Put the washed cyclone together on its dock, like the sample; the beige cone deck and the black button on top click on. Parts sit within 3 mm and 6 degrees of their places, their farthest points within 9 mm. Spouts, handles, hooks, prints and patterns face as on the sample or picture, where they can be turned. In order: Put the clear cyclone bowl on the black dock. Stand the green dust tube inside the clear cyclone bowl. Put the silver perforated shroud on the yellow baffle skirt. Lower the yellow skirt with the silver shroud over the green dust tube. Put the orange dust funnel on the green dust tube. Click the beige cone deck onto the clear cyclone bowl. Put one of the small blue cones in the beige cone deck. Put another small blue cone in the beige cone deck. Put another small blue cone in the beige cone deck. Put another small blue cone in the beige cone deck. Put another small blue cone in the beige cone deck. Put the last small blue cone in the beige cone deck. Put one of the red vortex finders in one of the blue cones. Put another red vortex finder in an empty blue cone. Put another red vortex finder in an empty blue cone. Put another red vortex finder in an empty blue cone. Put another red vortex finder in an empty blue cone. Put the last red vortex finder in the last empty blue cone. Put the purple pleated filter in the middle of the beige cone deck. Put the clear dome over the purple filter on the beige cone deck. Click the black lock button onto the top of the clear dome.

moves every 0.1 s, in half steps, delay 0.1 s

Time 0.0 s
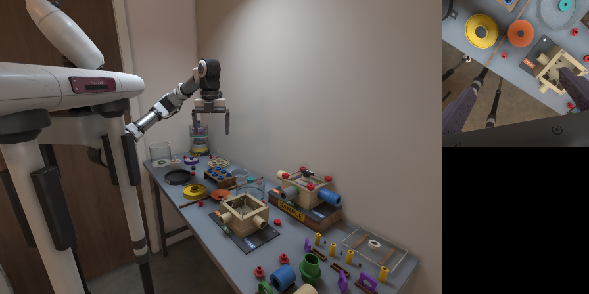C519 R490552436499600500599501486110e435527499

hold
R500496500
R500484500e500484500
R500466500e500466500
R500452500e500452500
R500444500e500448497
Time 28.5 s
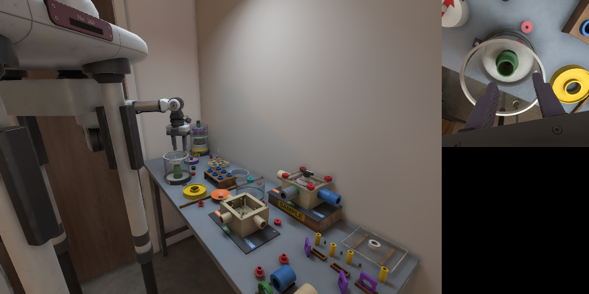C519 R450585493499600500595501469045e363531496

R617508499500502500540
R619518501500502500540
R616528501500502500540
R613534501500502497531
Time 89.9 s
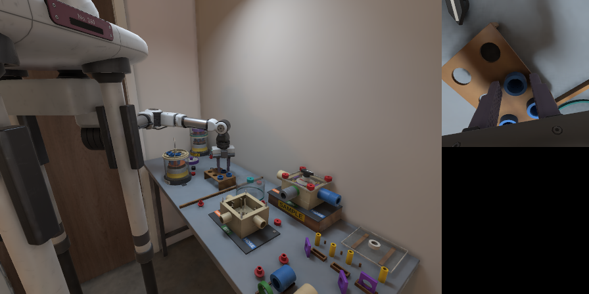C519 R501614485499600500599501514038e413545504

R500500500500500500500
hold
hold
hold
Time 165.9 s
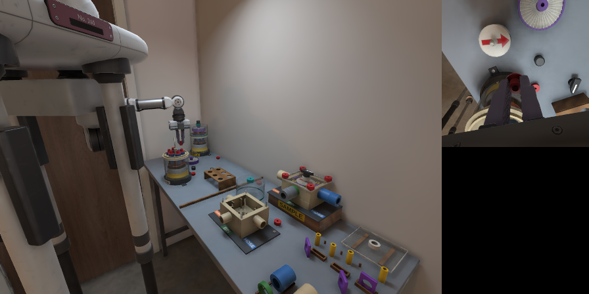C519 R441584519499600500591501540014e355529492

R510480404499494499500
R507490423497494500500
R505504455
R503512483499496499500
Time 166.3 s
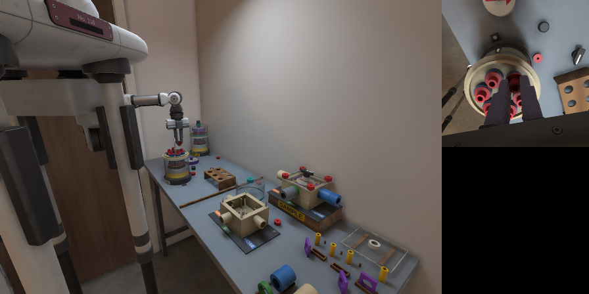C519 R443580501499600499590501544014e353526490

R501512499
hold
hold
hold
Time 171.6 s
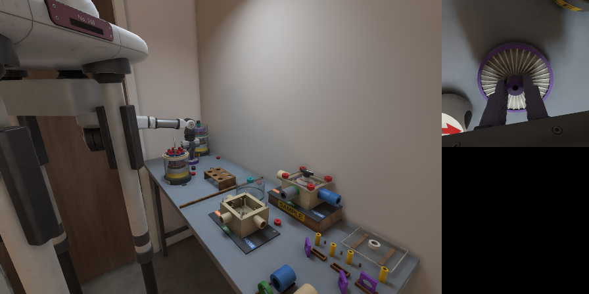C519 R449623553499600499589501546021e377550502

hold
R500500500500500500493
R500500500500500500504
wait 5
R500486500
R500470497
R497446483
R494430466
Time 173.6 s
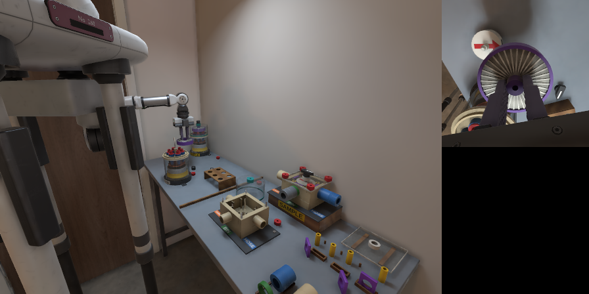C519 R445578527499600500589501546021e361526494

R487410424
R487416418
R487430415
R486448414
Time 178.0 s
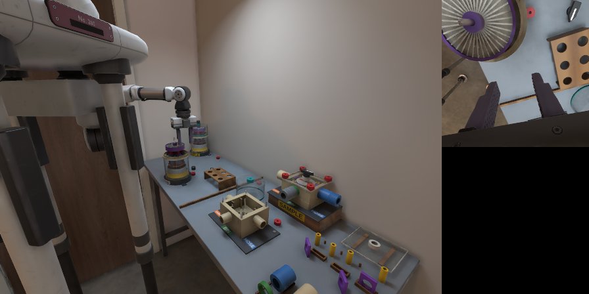C519 R461575476499600499589501547044e373515496

R601532450
R604534453
R604534456
R605536457
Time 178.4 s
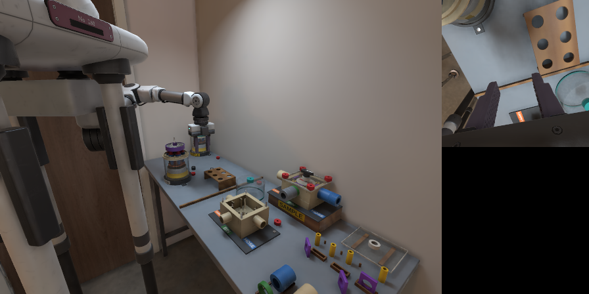C519 R482582466498600499588502547044e399515500

R605536460
R605538463
R605538466
R607540467
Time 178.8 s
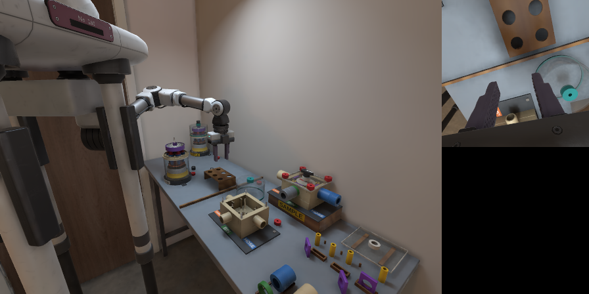C519 R503590458498600500588502547044e424519498

R607540470
R603542471
R594540474
R570536482
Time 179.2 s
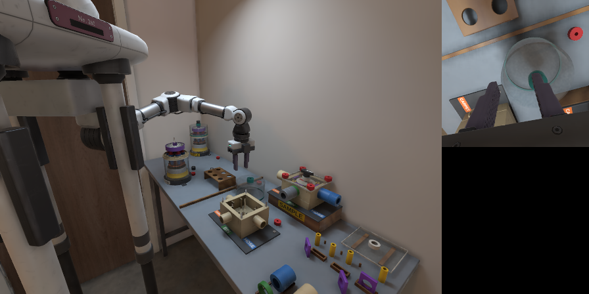C519 R524599452498600500588502547044e444526490

R544530489
R520516497
R507506501
hold
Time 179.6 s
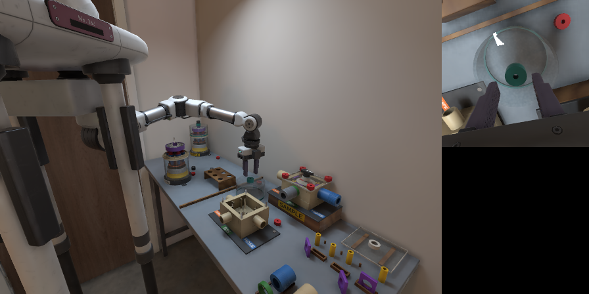C519 R530603450498600500589501546044e450529487

hold
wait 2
R500514500
R500528500
R499534499
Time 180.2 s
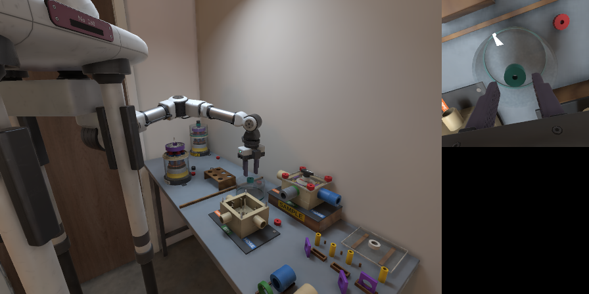C519 R530605450499600500589501546044e450531488

R500528500
R500520500
R500512500
R500506500
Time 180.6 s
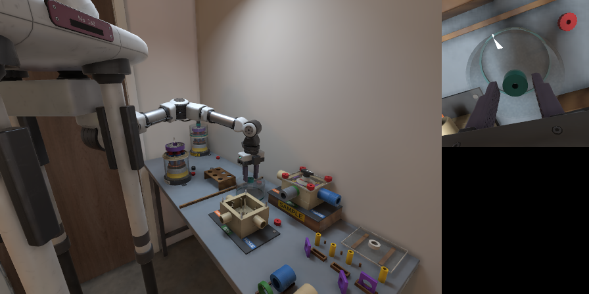C519 R530610450499600500589501546044e450533488

hold
hold
R500500500500500500480
hold
hold
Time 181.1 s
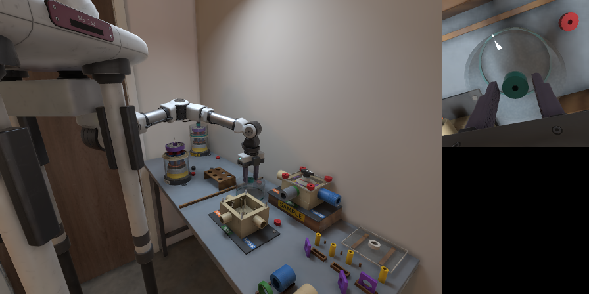C519 R530610450499600500589501546044e450533488

hold
hold
hold
hold
R500498500500500500490
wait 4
R499498501
hold
hold
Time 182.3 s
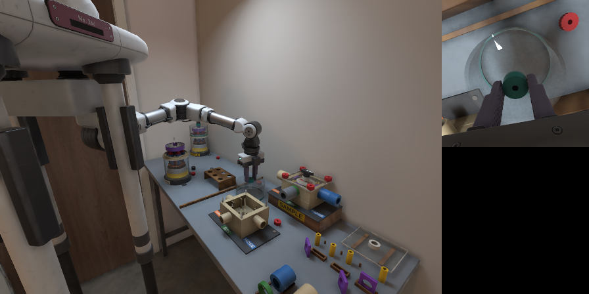C519 R530610450499600500589501546031e450533488

hold
R500484500
R497470500
R489450506
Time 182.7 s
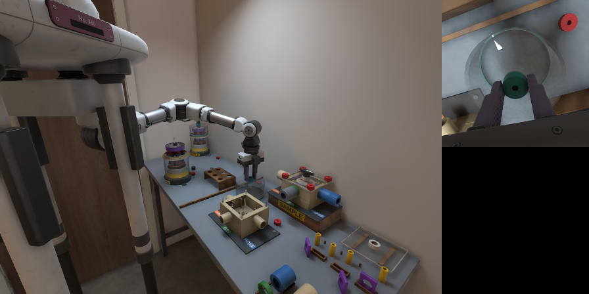C519 R530607450499600500589501546031e450531488

R478438512
R464424518
R451420522
R441416529
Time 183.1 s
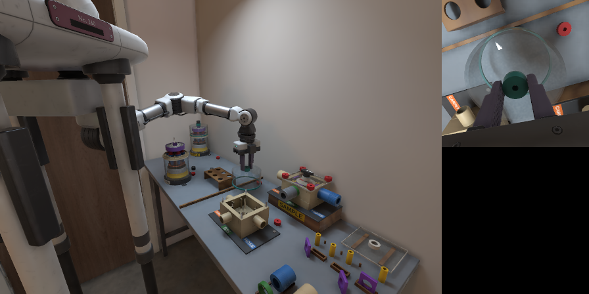C519 R523593454499600500589501546031e442523491

R433416535
R424420538
R419424538
R414428540
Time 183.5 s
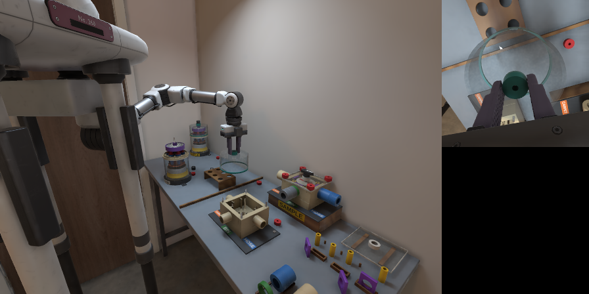C519 R508577461499600500589501546031e425514495

R410432541e406490520
R409436543e406512523
R407440544e404510516
R406442545
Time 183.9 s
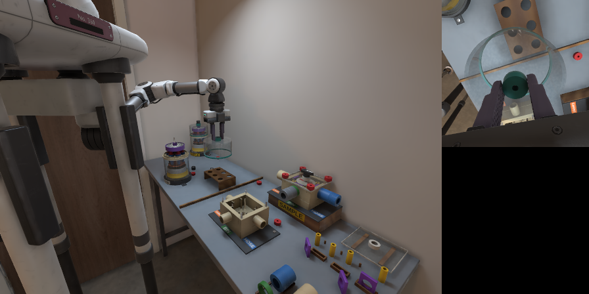C519 R490563470499600500589501546031e405514499

R403444546
R403446546
R402448547e394480478
R402452547
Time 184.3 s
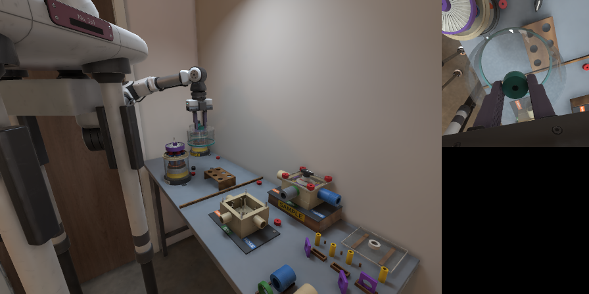C519 R470552479499600499589501546031e383511497

R399458547
R396472550
R398486551e400514465
R407500544e410514463
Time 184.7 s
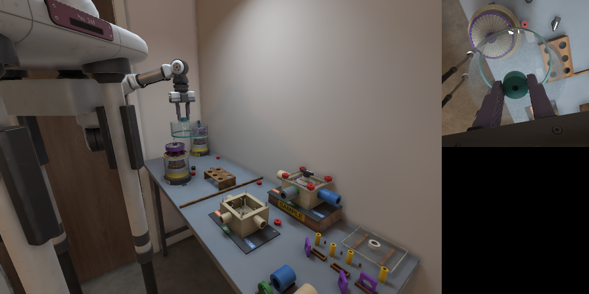C519 R449546489500600499589501546031e363513491

R426512534e424504460
R458522521e453492468
R485528510e476492482
R499534501e490504496
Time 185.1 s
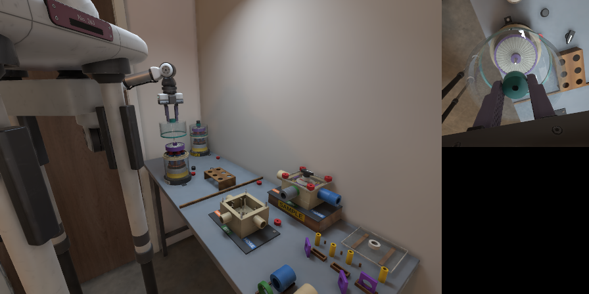C519 R439550494499600499589501546031e352513485

R501538499
R500524500
R500508500
hold
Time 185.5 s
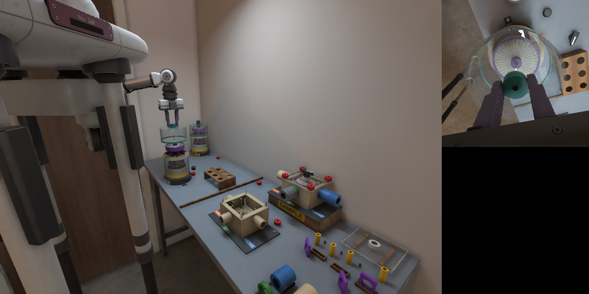C519 R439555494499600499589501546031e351515485

hold
R501518499
R503536497
R503548497
R501548499
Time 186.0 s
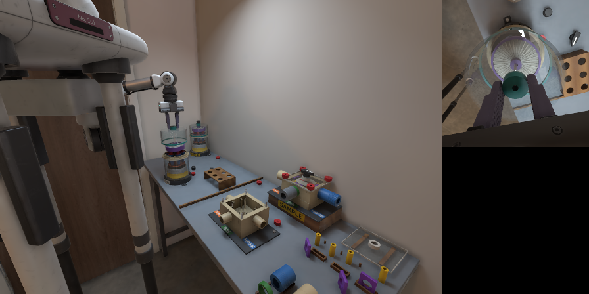C519 R439560493499600499589501546031e351517486

R500540500
R499530499
R499528499
R500528500
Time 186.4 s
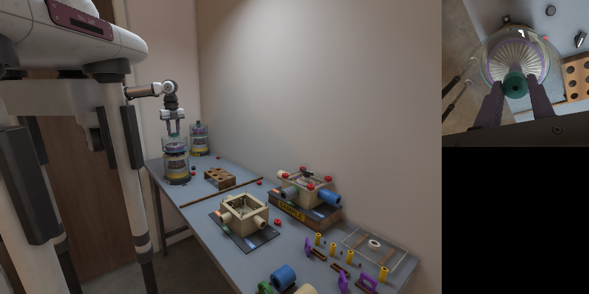C519 R439568493499600499589501546031e350521487

R500526500
R500520500
R500514500
R500508500
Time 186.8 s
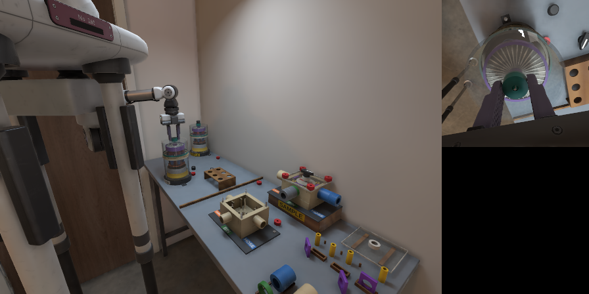C519 R439573493499600499589501546031e350523487

hold
R500500500
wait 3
R500500500500500500510
hold
hold
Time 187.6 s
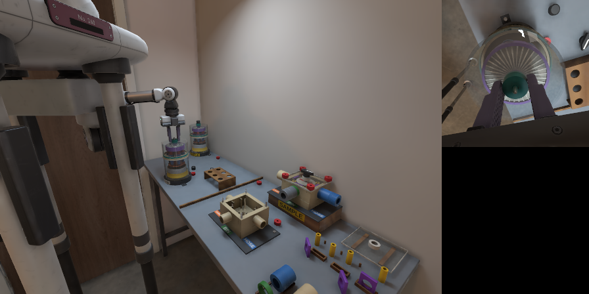C519 R439574493499600499589501546031e350523487

hold
hold
hold
R500496500
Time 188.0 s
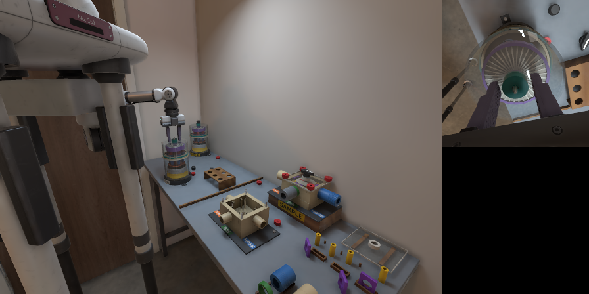C519 R439574493499600499589501546041e350523487

R500478500
R500460500
R500450500
R501450504500500500496
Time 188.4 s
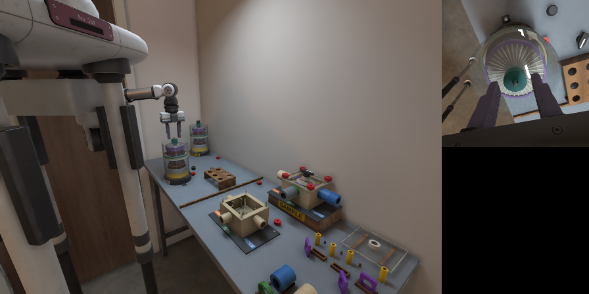C519 R439567493499600499589501546041e350520486

R513458527500498500500
R528470552
R544492578500498500500
R551518591500496500500
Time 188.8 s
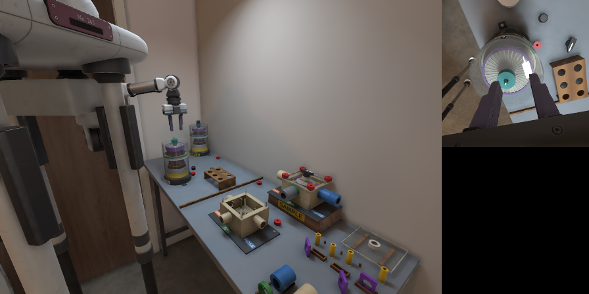C519 R444561503499600499588501547037e356518489

R550548590
R544574578
R535594559501498499500
R526606542501496499500
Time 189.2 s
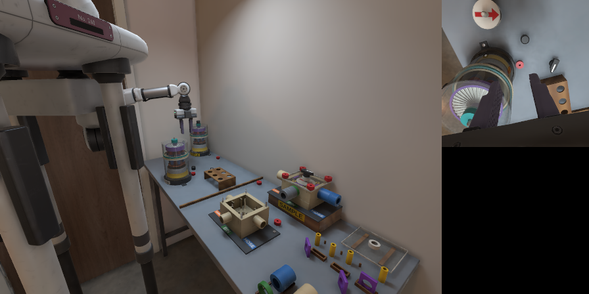C519 R453575518499600498587502549037e367524496

R517612528501496499500
R512614520501496499500
R506610511
R503604506500496500500
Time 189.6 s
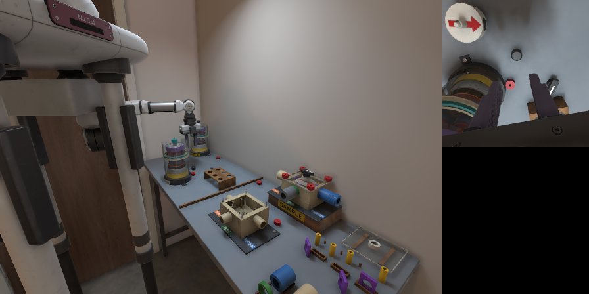C519 R456598523500600499586501551037e369535499

R501592501
R501580501
R500564500501498499500
R499548499501496499500
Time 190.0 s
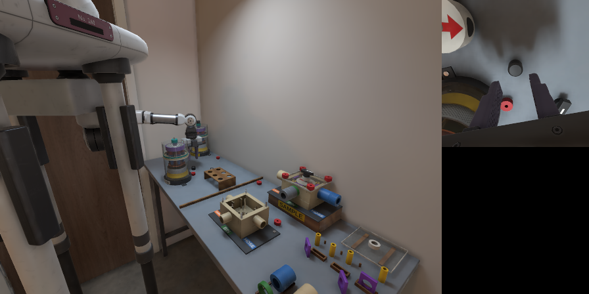C519 R456615523499600499585501553037e370544500

R500526500
hold
hold
hold
R500512500
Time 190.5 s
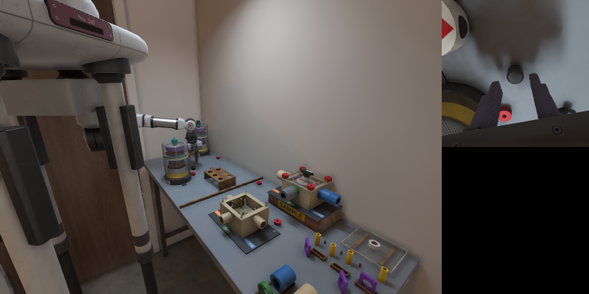C519 R456618523500600499584501554037e370545500

R500528500
R500536500
R500532500
R500522500
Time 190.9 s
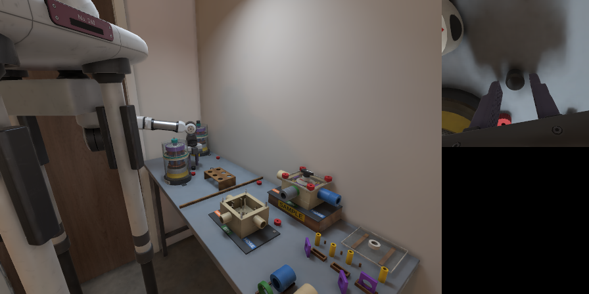C519 R456624523500600499584501554037e370548500

R500514500
hold
hold
R500500500500500500463
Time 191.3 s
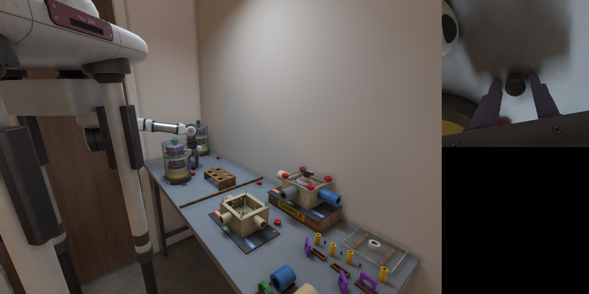C519 R456626523500600499584501554037e370549500

hold
hold
hold
hold
hold
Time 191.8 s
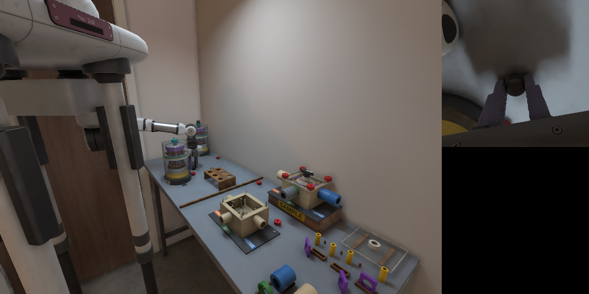C519 R456626523500600499584501554024e370549500

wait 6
R500486500
R500468500
R500440500
R499416501500502500500
R499396501500504500500
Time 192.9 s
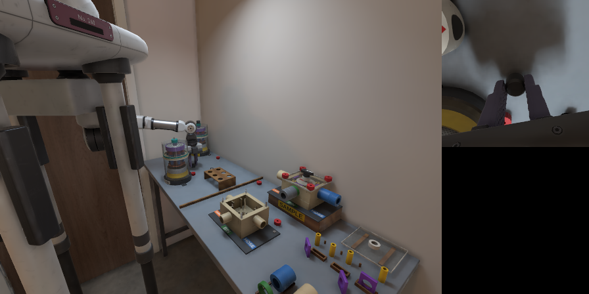C519 R456617523500600499584500554024e369543500

R499386499500504500500
R496382493499504501500e494450494
R491384489499504501500e490446490
R487386479500504500500e486444486
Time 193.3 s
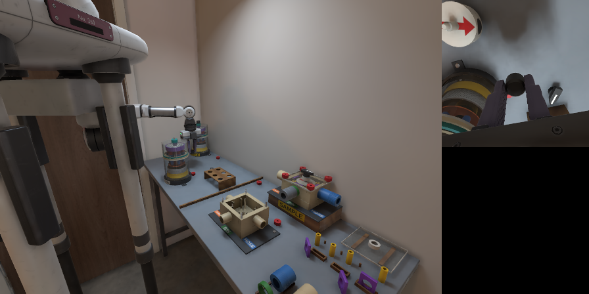C519 R456594522500600499586501551024e368532498

R482388469500504500500e481444482
R474396455499504501500
R465408441499504501500
R458424429500504500500
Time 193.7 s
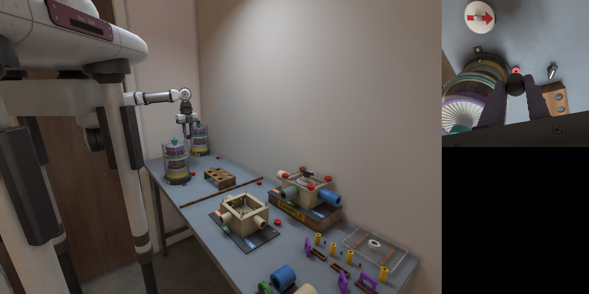C519 R451572515500600499587501549024e363521494

R455440420500504500500
R456464422499504501500
R462486430499504501500
R472510448
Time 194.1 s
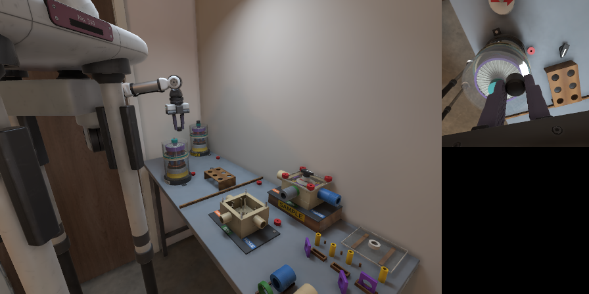C519 R442560500500600500589500546024e353517487

R482522464497502500500
R491518480
R497508494
R500502500
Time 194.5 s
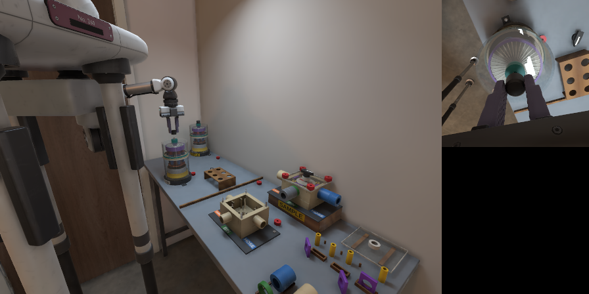C519 R439563493500600499589501545024e350518486

hold
R500502500
R500510500
R500518500
